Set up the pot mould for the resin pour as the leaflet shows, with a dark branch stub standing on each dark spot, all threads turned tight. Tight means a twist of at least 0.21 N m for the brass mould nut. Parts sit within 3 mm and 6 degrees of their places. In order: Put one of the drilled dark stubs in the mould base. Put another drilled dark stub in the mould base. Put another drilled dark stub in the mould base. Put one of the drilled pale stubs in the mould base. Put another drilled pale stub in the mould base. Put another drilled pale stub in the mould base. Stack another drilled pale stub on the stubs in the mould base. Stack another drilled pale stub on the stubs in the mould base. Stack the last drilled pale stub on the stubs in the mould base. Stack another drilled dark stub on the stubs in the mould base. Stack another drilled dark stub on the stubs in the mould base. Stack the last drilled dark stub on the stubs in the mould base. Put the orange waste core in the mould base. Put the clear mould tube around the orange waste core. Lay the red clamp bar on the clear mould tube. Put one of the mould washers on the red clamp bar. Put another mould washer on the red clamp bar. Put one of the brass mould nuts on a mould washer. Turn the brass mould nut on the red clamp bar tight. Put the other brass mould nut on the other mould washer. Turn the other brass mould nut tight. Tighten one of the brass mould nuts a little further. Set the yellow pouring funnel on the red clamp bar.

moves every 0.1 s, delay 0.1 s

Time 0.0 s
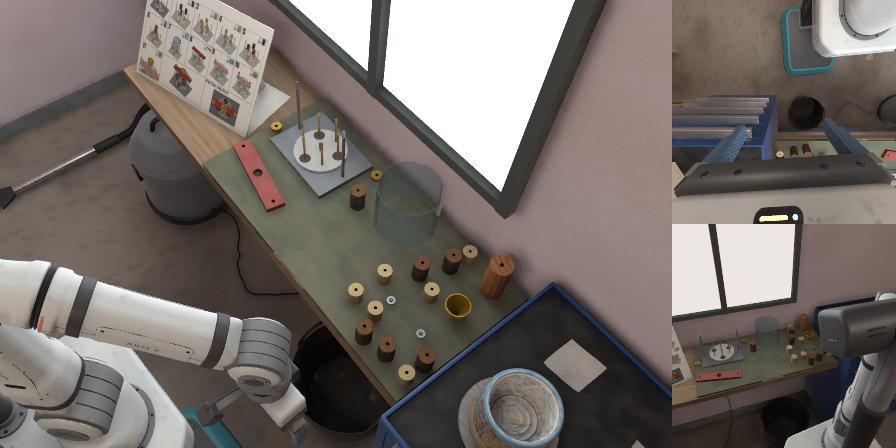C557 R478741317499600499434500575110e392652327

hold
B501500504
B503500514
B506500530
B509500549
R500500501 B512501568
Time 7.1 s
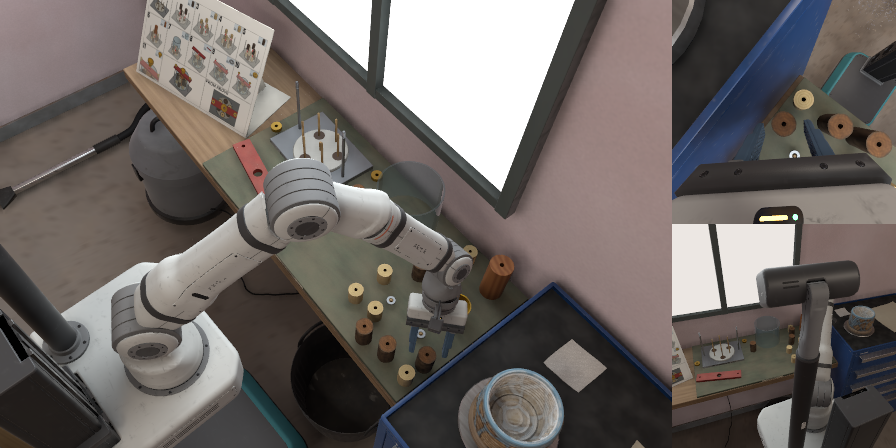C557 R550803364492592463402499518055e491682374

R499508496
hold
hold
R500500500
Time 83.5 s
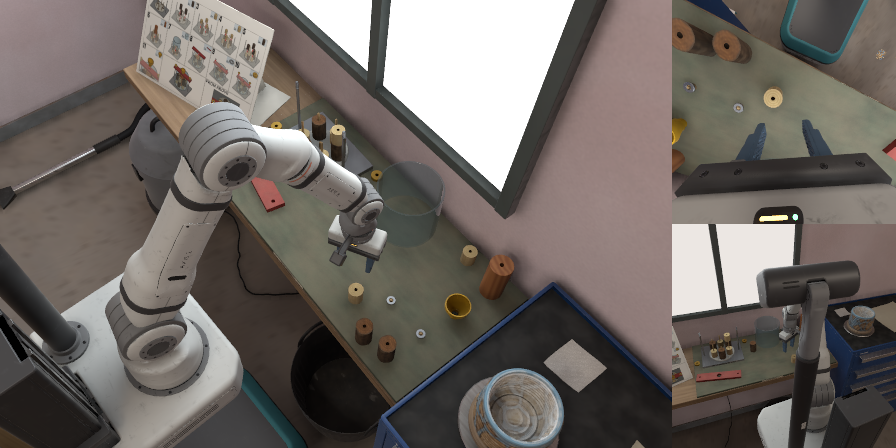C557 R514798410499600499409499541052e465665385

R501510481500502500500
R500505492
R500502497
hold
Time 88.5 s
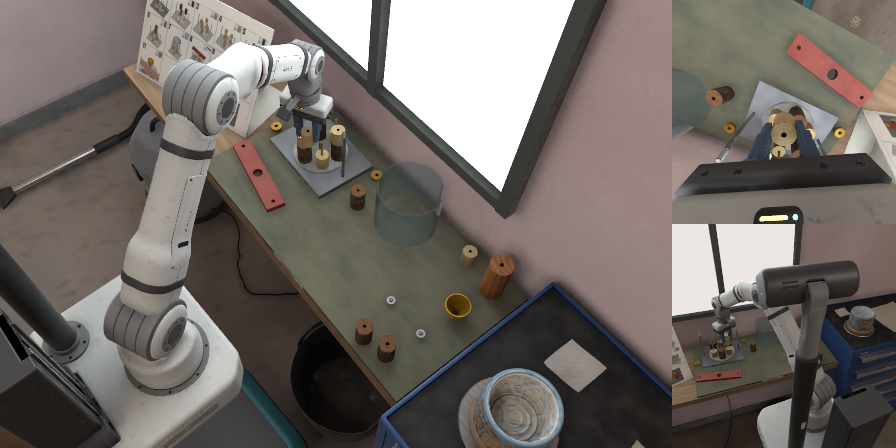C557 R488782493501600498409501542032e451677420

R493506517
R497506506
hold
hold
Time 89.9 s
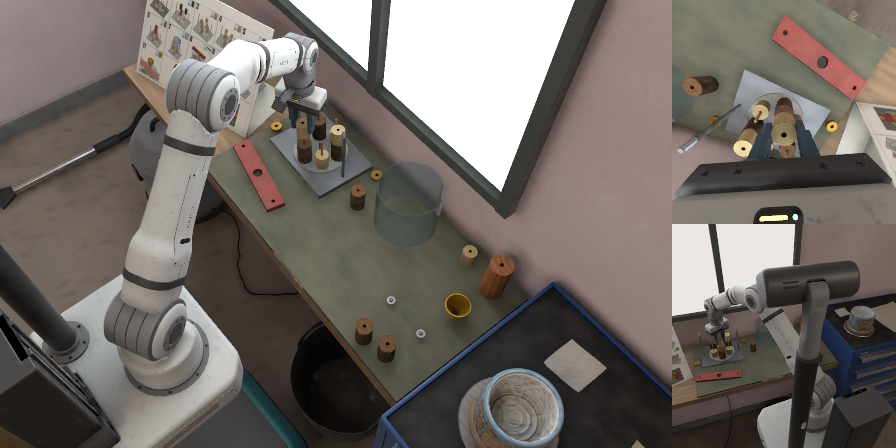C557 R485786499501600499409501542032e451682426

R500514500
R500515500
R500513500
R500508499
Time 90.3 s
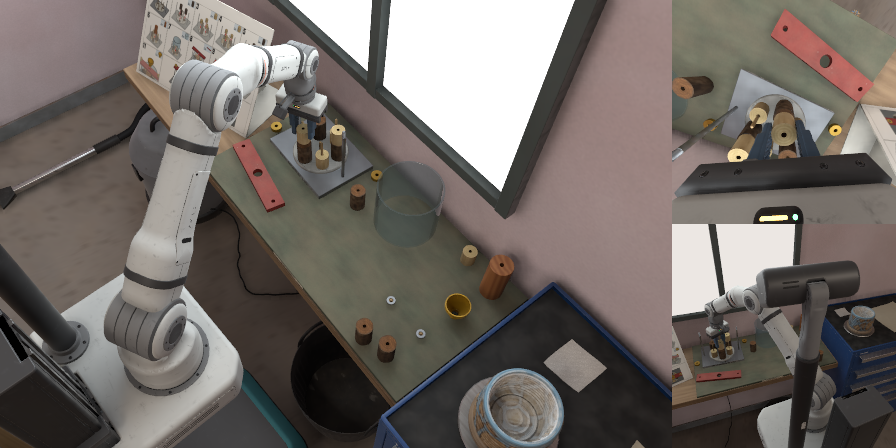C557 R485791499501600499409501542032e452685428

hold
hold
R500500500
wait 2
R500499500500500501520
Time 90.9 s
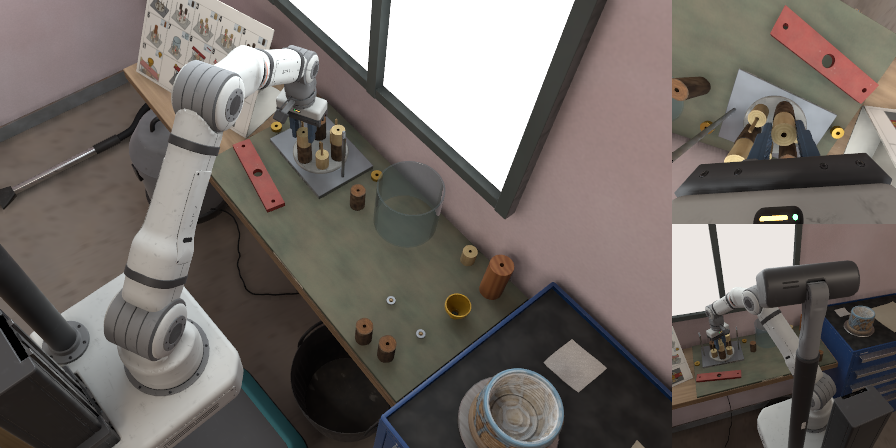C557 R485794499501600499409501542032e452685429

hold
hold
hold
hold
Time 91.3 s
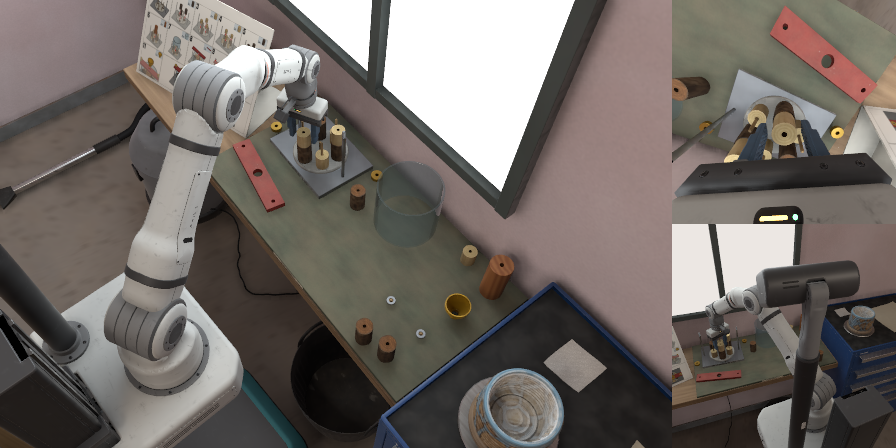C557 R485793499500600499409500542048e452686429

hold
R500494500
R500483500
R501468499
R504453496
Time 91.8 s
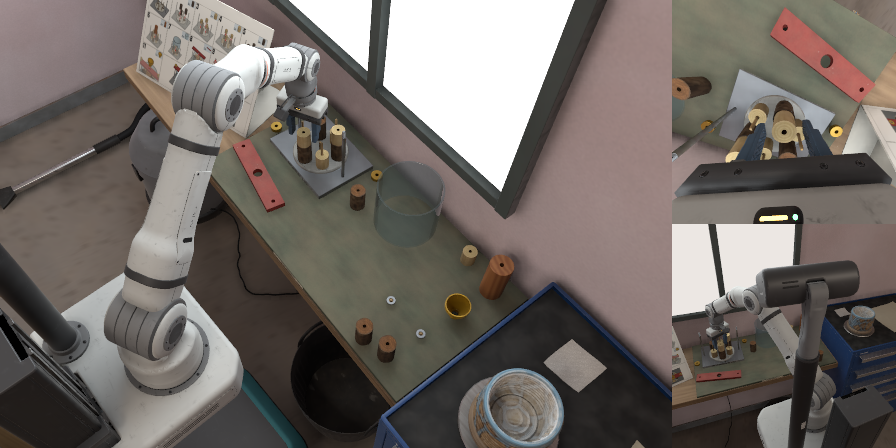C557 R485791499500600499409500542052e452684428

R513446489501502499500
R525449478501504499500
R537460467501507499500
R545471460502509499500
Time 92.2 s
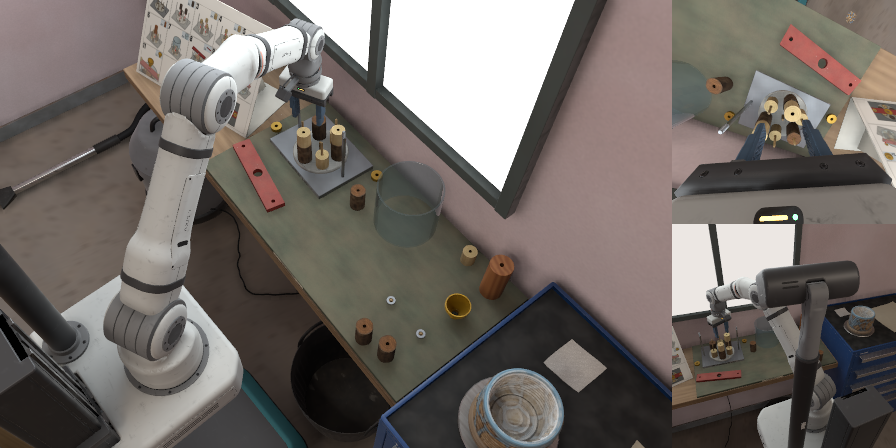C557 R489774497501600500410501544052e451677419

R549482457503511498500
R551489455504513498500
R552496455503514497500
R553500456503513497500
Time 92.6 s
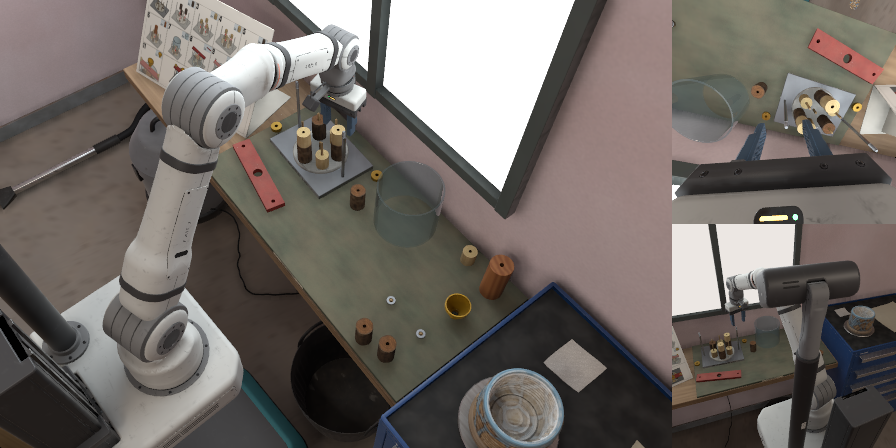C557 R509763478503600504418500557052e455670407

R553504456503513497500
R553506456503514497500
R554510456503514496500
R553513457503513496500
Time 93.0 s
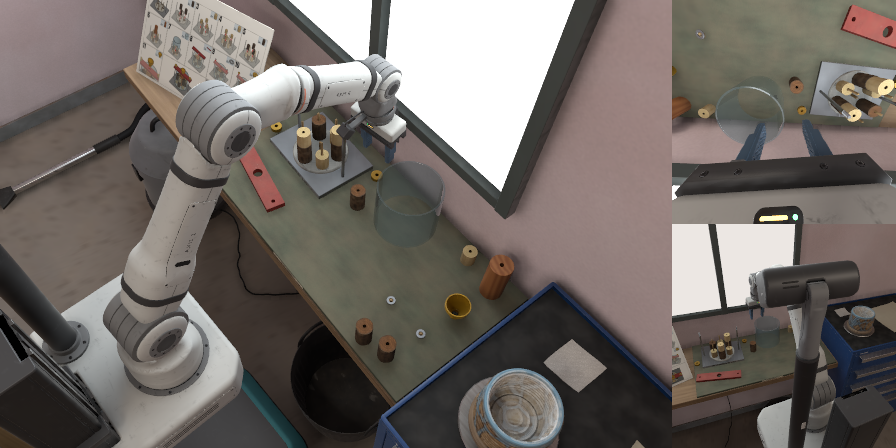C557 R527764463507600507428500570052e462669399

R553517458502513496500
R552520459502514496500
R552525461502514496500
R551529463502513495500
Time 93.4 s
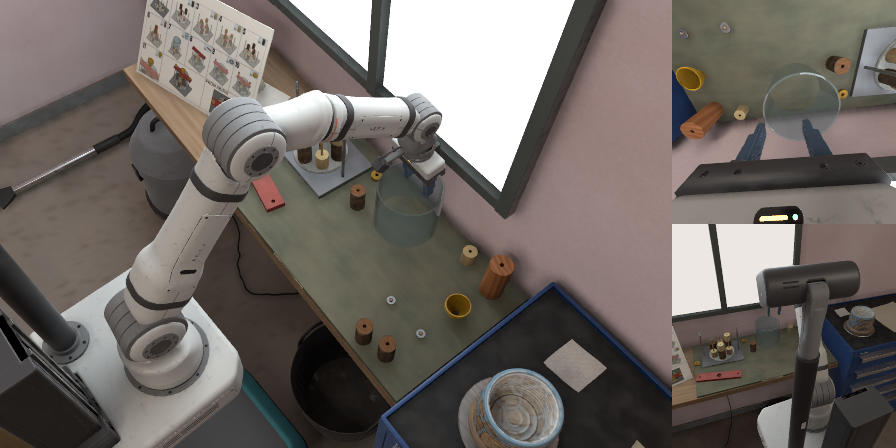C557 R551771443514599509445500583052e472672393

R549535467502513495500
R545542472502512496500
R538545479501510497500
R528546487500506497500
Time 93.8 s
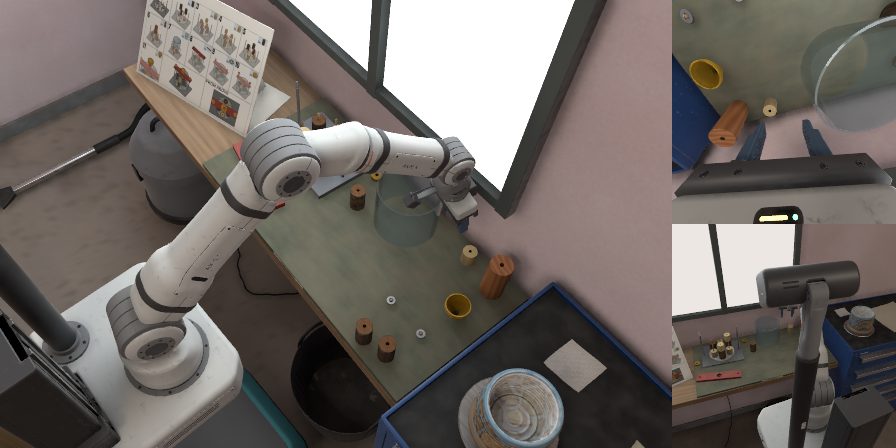C557 R570784430521597509461500592052e485681391

R516538495500503498500
R507528499
R502516500
hold
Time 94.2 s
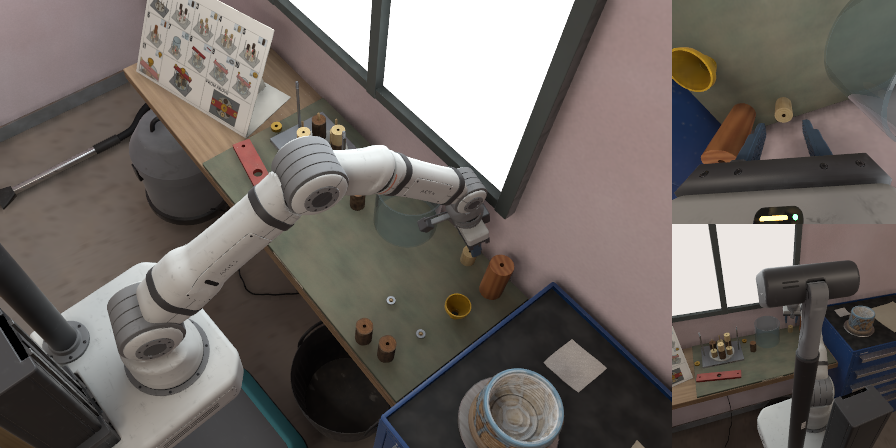C557 R578800426523597508466500594052e494691392

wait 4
R500500500
hold
hold
R502508501
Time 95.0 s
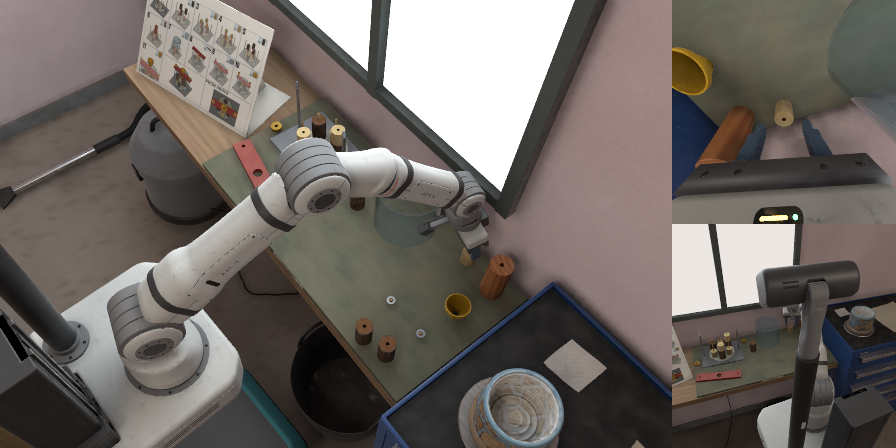C557 R578802426524597508466501594052e494692392

R504517502
R506524502
R506523502
R505519501
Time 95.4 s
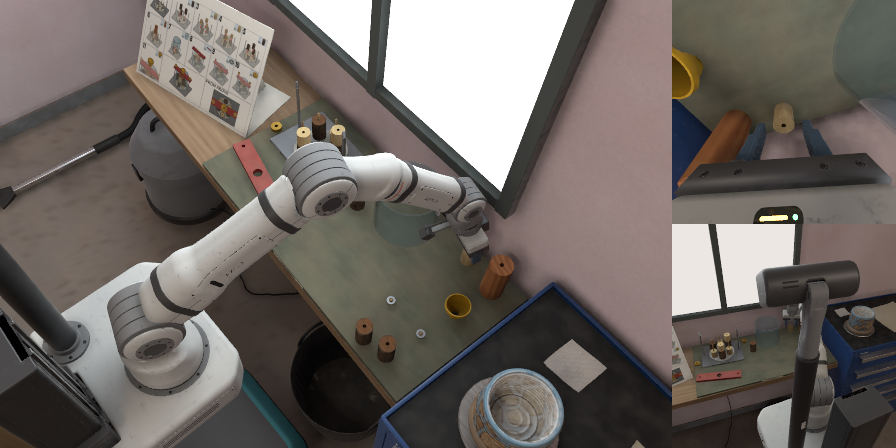C557 R580808427523597508466501594052e497695393

R503513501
R502508501
hold
R500501500
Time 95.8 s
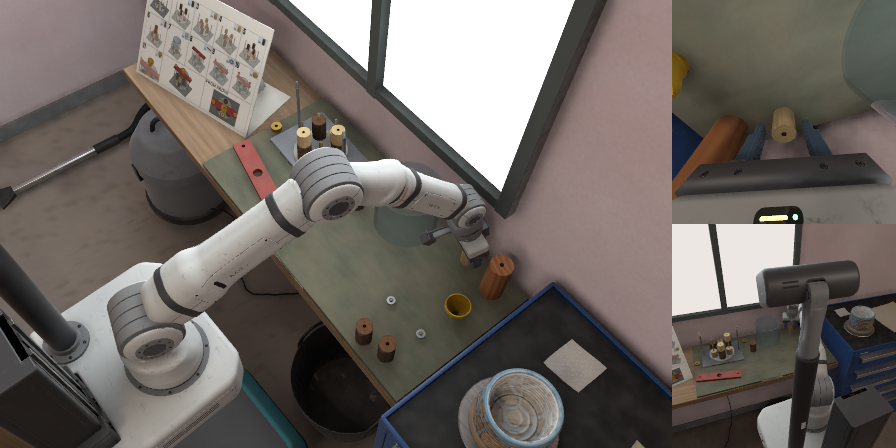C557 R581813427524597508466501594052e499700394

R500500500
hold
hold
R500500500500500500494
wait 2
R500500500500500500494
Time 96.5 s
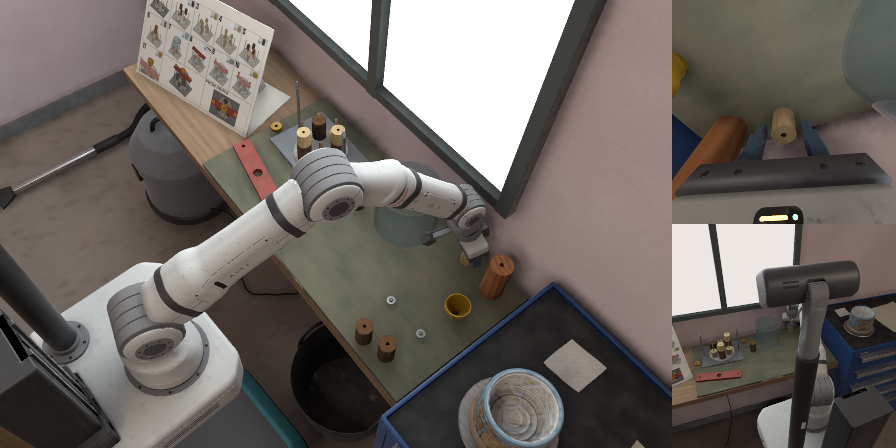C557 R581814427524597508466501594048e500700394

hold
R500499500500500500494
hold
R500499500500500500494
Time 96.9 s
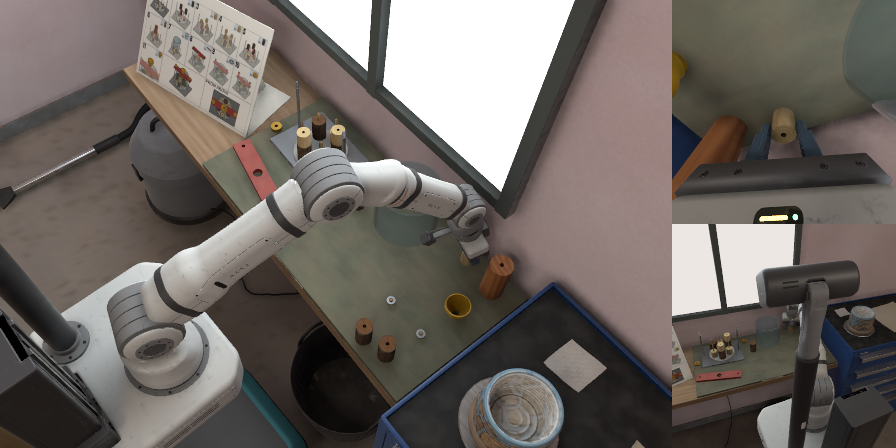C557 R581814427524597508466501594036e500700394

hold
R500500500500500500494
hold
R499500499500500500494
R499494499
R498483499
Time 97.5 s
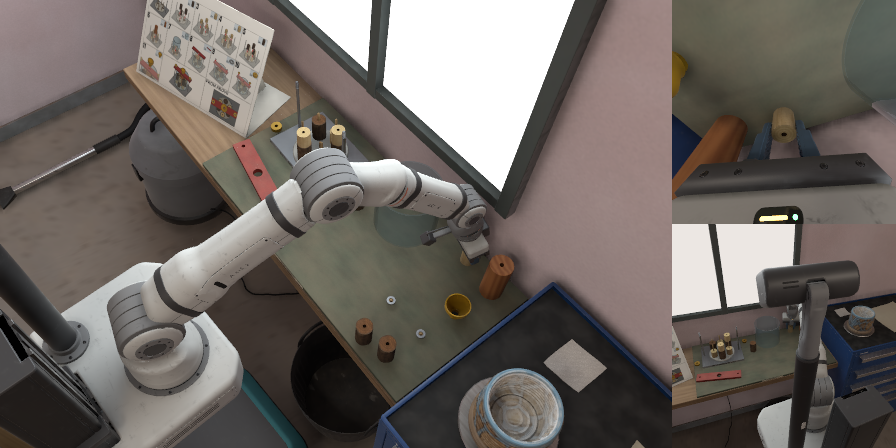C557 R581813427524597508466501594032e500700394

R492468499
R483453497
R472445497
R463443498500498500500
